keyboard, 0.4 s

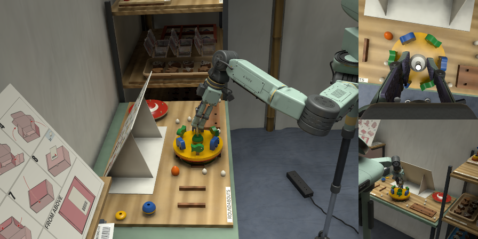R 26 747 1203, -41 91 -1, -5 -1 100, 34. Base. Camera 916, -3 53 85, 100 6 0

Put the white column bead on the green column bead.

> f39 x6
